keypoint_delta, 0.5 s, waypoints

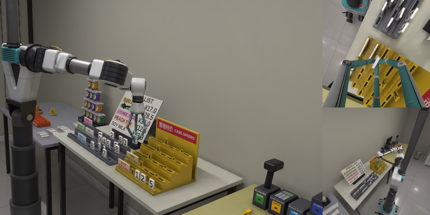R -103 590 1671, -1 100 -1, 78 1 62, 4, tips 0 -12 199, 5 4 198, -4 4 198. Base. Camera 774, 1 24 97, 100 -6 0

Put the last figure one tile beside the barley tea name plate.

R569536392504500502497500496t500510497i490493496m511492495 B500500500
